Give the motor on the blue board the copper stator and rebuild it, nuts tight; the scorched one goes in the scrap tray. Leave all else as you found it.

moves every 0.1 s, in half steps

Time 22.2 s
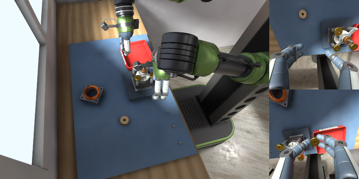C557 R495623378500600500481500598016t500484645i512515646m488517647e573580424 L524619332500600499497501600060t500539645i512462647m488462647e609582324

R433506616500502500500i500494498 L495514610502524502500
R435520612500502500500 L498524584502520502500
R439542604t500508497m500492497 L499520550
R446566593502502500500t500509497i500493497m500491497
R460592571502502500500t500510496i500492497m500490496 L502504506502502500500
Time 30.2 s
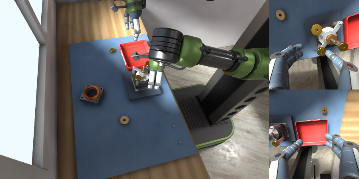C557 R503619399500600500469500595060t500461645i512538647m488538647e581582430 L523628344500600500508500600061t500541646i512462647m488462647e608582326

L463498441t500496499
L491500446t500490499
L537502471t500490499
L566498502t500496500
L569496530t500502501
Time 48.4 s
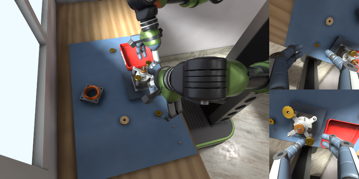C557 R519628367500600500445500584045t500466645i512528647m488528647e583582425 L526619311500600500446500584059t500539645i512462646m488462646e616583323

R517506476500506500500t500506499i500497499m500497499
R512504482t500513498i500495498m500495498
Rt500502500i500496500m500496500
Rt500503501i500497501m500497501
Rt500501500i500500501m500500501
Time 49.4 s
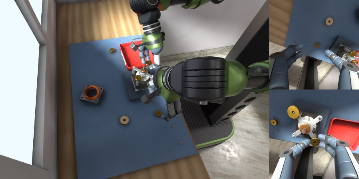C557 R520629364500600500447500585020t500482646i512518646m488518646e584582425 L526619312500600500446500584059t500539645i512462646m488462646e615583323

Rt500501500i500499500m500499500
Rt500506498i500497499m500497499
Rt500511496i500493497m500494497
Rt500513495i500491497m500491497
R502498502500498500500t500511496m500491497
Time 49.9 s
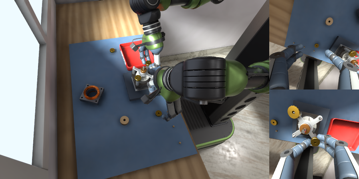C557 R520629364500600500447500585015t500485645i512516646m488517646e584582425 L526619311500600500446500584059t500539645i512462646m488462646e615583323

R502496502500484500500t500511496i500491497m500491497
R502496502500470500500
R502494502500458500500
R502494502500456500500
R502492502500468500500
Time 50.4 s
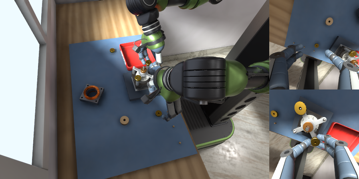C557 R521628364500600500429500571014t500485645i512516646m488516646e581582423 L526619311500600500446500584059t500539645i512462646m488462646e615583323

R502490502500482500500
R502488502
R500484500
R500484500
R500486500
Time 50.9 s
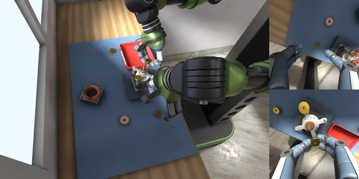C557 R520626364500600500426500567014t500485645i512516646m488516646e580581422 L526619312500600500446500584059t500539645i512462646m488462646e615583323

hold
hold
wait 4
R504498502
hold
hold
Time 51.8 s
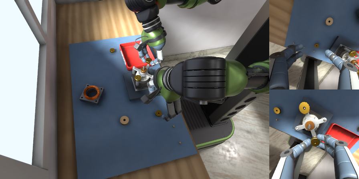C557 R521625364500600500426500567014t500485645i512516646m488516646e580581422 L526619312500600500446500584059t500539645i512462646m488462646e615583323

R502498502
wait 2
R480492511500502500500 L489498526
R455486523 L477498553
R425484538500506500500 L462498585
R405488550500506500500 L453500605500498500500
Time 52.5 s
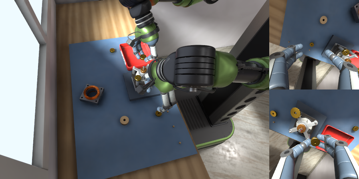C557 R513623368500600500427500569014t500485645i512516646m488516646e576581421 L522619320500600500446500584059t500539645i512462646m488462646e614583324

R393494555500508500500 L449502617
R388500559500508500500 L449504617
R391512557500508500500 L457514601
R395526555500508502500 L468522577
R407550548500508502500 L483522546
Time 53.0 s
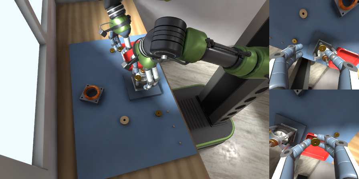C557 R490626380501600500432501573014t500485645i512516646m488516646e561576420 L512622341501600499445501583059t500539645i512462646m488462646e607582326

R421574540502510502500
R445594531502510502500
R465606521502508502500
R484598512500506502500
R494582504500506502500
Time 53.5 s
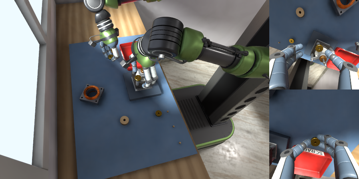C557 R480646385501600500436500577014t500485645i512516646m488516646e550570420 L512623343500600500445500583059t500539645i512462646m488462646e607582326

R500560502
R502544500
R502524500
hold
hold
hold
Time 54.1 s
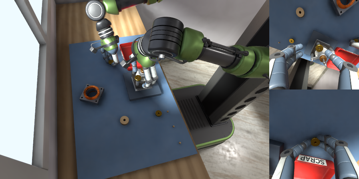C557 R479653385500600500437500578014t500485645i512516646m488516646e547569420 L512623343500600500445500583059t500539645i512462646m488462646e607582326

Rt500507498i500493498m500493498 L502510502
Rt500502499i500498499m500497499 L502524504
Rt500499500i500501500m500501500 L502532504500502500500
Rt500498500i500502500m500502500 L502532496
Rt500497500i500503500m500504500 L499522464
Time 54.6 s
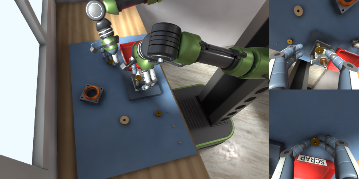C557 R479653385500600500437500578017t500483645i512517646m488518646e547569420 L512627343500600500445500584059t500539645i512462646m488462646e607582326

Rt500496500i500504500m500505500 L502512430
Rt500487500i500512500m500511500 L514502426
R502500500t500486501i500513501m500513501 L533502447
Rt500486501i500513501m500512501 L550502497t500493500
R504496500t500490501i500510501m500510501 L553500541
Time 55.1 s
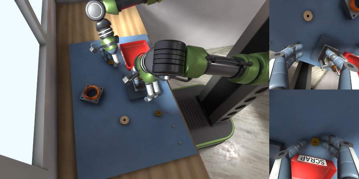C557 R479653385500600500437500578041t500471645i512528646m488528646e548569420 L515629333500600500445500584060t500539646i512462646m488462646e611583325

R502472502 L536498569t500499500
R500442502i500504500m500503500 L512498574t500503500
R498408502500508500500t500499500i500501500 L479498543t500506500
R500386502500518500500t500499500i500501500m500501500 L458498503
R506372502500526500500t500498500i500502500m500502500 L455498459
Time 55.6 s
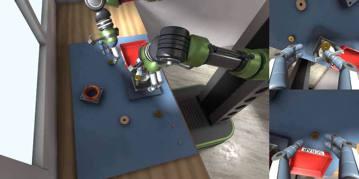C557 R479641385500600500440500580053t500464645i512534647m488534647e551571421 L516629343500600500446500584059t500538645i512462646m488462646e612583326

R516370506500530500500 L466498433t500502500
R543390521500532498500t500499500 L492498432
R571416538500534498500 L521500453t500491500
R597448552500534500500 L546500497t500489500
R611472561500534500500 L555498539t500491500
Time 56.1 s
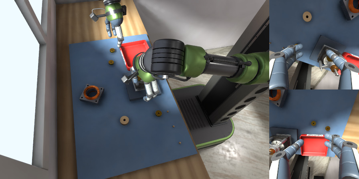C557 R488620390500600500459500591056t500463645i512536647m488536646e565578426 L514628333500600500445500584061t500540645i512462646m488462646e610583325

R605490559500530500500 L542498567t500495500
R587498550500524498500 L518498570t500501501
R553502531500516498500 L483500540t500505501
R524502517 L458502501t500505501
L453502457t500504500
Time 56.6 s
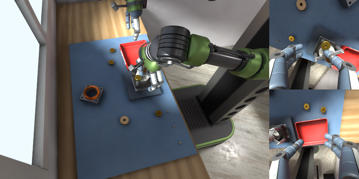C557 R504619399500600500475500597056t500463645i512536647m488536646e582582431 L516628343500600500446500584057t500537646i512462646m488462646e611583326

L464500433t500503500
L492498430
L523498453t500491499
L548498499t500491499
L555498539t500494499
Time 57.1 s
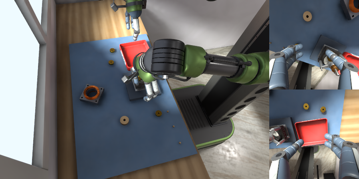C557 R504619399500600500475500597056t500463645i512536647m488536646e583582431 L514628333500600500445500584059t500539645i512462646m488462646e610583325

L538498567t500498500
L514498570t500503501
L481500542t500506501
L460500501t500506501
L457500457
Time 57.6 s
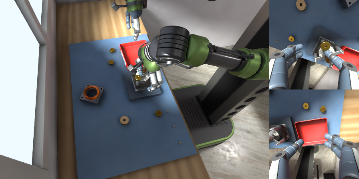C557 R504619399500600500475500597056t500463645i512536647m488536646e582582431 L516628343500600500446500584059t500538645i512462646m488462646e611583326

L466498433
L492498432
L523498453t500490500
L548500497t500490499
L555498539t500492499
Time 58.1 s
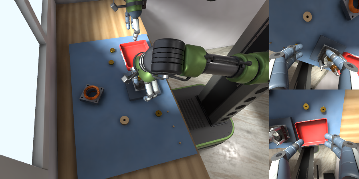C557 R504619399500600500475500597056t500463645i512536647m488536646e583582431 L514628333500600500445500584060t500539646i512462646m488462646e610583325

L540498567t500497499
L516498572
R500500502 L479500545t500506501
L456500513t500506501
L458500493
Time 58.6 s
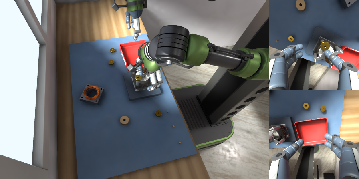C557 R504619399500600500475500597056t500463645i512536647m488536646e582582431 L516628343500600500446500584058t500537645i512462646m488462646e611583326

hold
hold
hold
hold
hold
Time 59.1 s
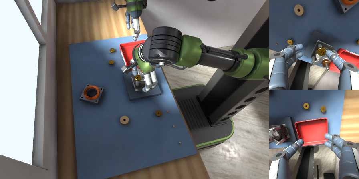C557 R504619399500600500475500597056t500463645i512536647m488536646e583582431 L512628342500600500446500584061t500540645i512462646m488462646e608582326

L497498468
L494500438
L506498432
L527500453t500492500
L548500499t500491500
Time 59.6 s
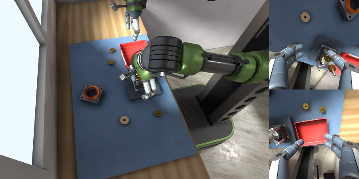C557 R504619399500600500475500597056t500463645i512536647m488536646e582582431 L512628333500600500445500584063t500542645i512462646m488462646e608582325

L555500539t500493500
L540500567
L516500570
L481500542t500505501
L458500501t500505500
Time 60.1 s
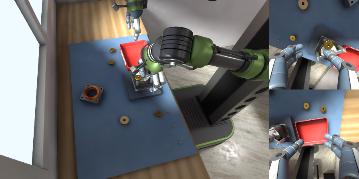C557 R504619399500600500475500597056t500463645i512536647m488536646e583582431 L518628343500600500446500584056t500535646i512462646m488462646e613583326

L455498459t500504500
L466498433t500503500
L494498432t500497500
L523500453t500491500
L548500497t500490500
